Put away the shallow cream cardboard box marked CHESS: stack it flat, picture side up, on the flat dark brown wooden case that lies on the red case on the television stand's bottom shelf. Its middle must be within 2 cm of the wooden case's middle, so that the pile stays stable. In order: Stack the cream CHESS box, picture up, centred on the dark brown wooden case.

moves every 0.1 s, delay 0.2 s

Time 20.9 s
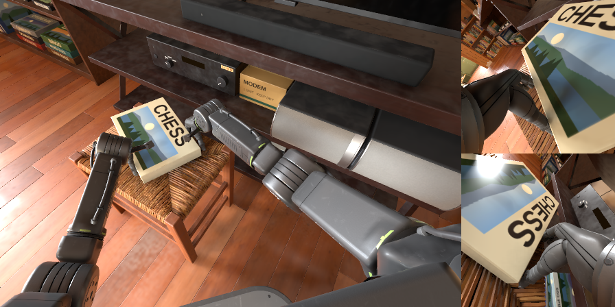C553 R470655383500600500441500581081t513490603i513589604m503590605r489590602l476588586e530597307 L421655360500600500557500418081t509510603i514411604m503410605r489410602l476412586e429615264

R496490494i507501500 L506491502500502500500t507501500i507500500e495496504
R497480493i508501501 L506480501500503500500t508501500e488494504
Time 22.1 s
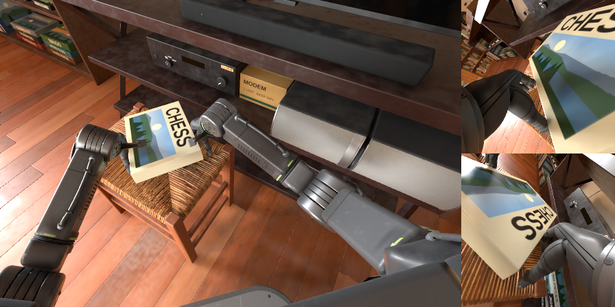C553 R479643367500600500445500583081t513490603i513586605m503590605r489590602l476588586e552609300 L424643355500600500534500406081t512512603i516412605m503410605r489410602l476412586e416612259

R512497460500498500500i515506498 L517498493500518500500t511496501
R511497460i516506498 L517498493501518500500i509496498
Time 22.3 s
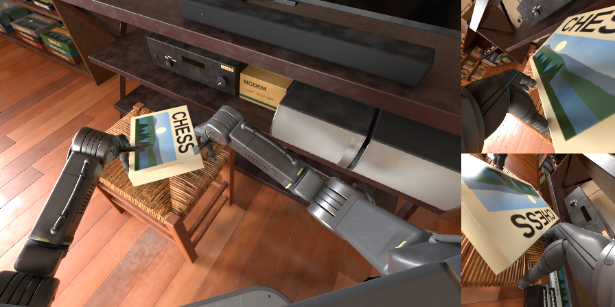C553 R483643361500600500445500583081t513490603i513584605m503590605r489590602l476588586e557611297 L426643353500600500525500403081t511513602i517413605m503410605r489410602l476412586e414612258

R510497461i516505499 L518497493501519500500t511496501
R509497461500497501500i516505498 L519498494501519500500t512497501i509496498
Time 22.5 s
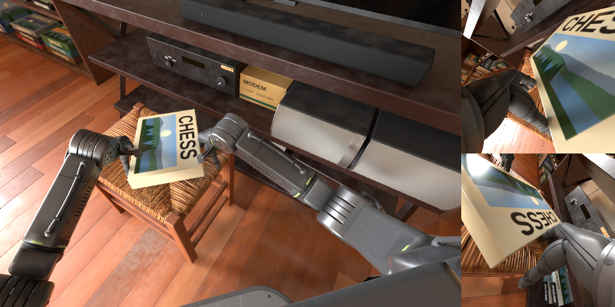C553 R485643355501600500446500584081t513490603i514582605m503590605r489590602l476588586e561613293 L427643352500600499516499401081t512512603i518412605m503410605r489410602l476412586e413612257

R509497462i516507498 L520498494501518499500t513497501
R508497462500498501500i516511497 L520498495501518499500t513496501i508495498
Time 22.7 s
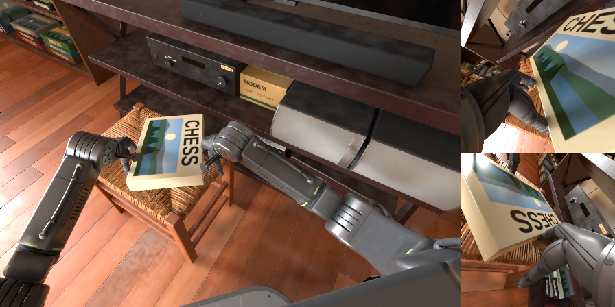C553 R488643349501600500446500584081t513489603i516578607m503590605r489590602l476588586e564615290 L429643351500600500506500400081t512511603i518412605m503410605r489410602l476412586e411612256

R508497463i514514496 L521498494501518500500t513496501
R507497463i513516496 L522497495501518500500t512495501i507495498
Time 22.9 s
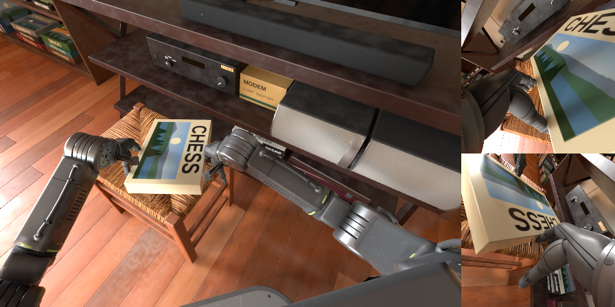C553 R490643343501600501446500584079t513489603i519574607m503589605r489590602l476588586e568616287 L431643350500600500496500400081t511512603i519412605m503410605r489410602l476412586e410611256

R507497464500498501500i512519495 L523498495501518500500
R506497465i511522493m501503499e516502485 L524498495501518500500t510497501
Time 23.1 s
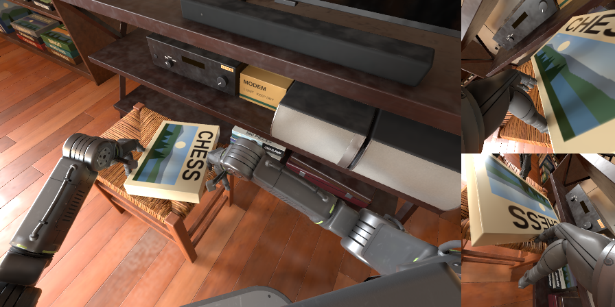C553 R492643338501600501447500585077t513489603i521572608m502587606r489590602l476588586e571617283 L433643349500600500486500401081t511510603i519411604m503410605r489410602l476412586e409611256

R506497466500499501500i509523492m502503499 L525498494500518500500t509498501i506496499
R505497467i508524492m503504499 L525498494500517500500t507498501
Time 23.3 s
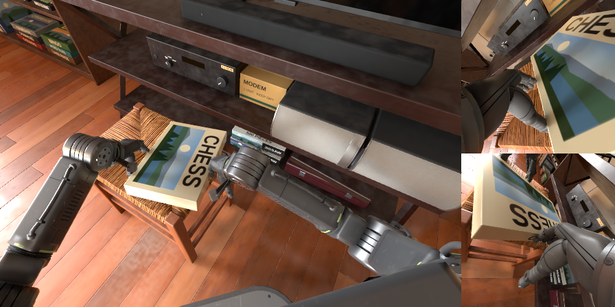C553 R494643332501600501447500585078t513489603i522572608m502587606r489590602l476588586e574618280 L435643349500600500477500403081t511508603i519410604m503410605r489410602l476412586e409610256

R505499469i507524493m503504500 L525499495500516499500t507498500i507498499
R503506474i509521494m504503500 L523506495500514499500
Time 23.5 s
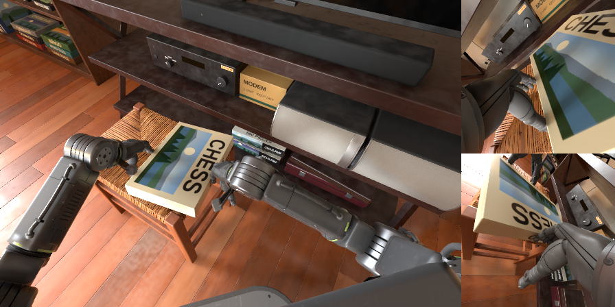C553 R496643327501600501448500585079t513489603i523575606m501588605r489590602l476588586e576618277 L438643348500600500468500405081t509507604i517410604m503410605r489410602l476412586e408610257

R502513479499498500500i506519495m504504500 L520514495501512499500t508500500
R500520486i505518494m505504499 L517522495500510500500t510502500i508499500
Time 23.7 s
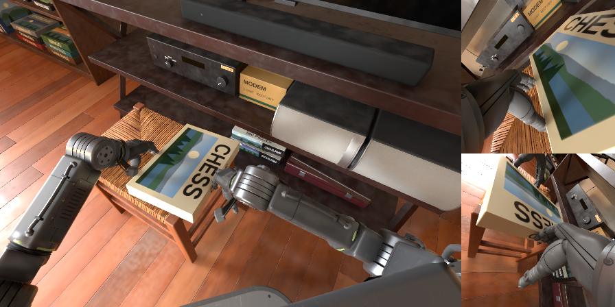C553 R497643322500600501448499585081t513489603i523577606m501588605r489590602l476588586e578618274 L441643348500600500460500408081t507506604i517409603m503410605r489410602l476412586e409609257

R498524491i504520493m505505499 L514526496t508503500
R498521495i503521492m506507499 L511523497500505500500t509502499i509500500
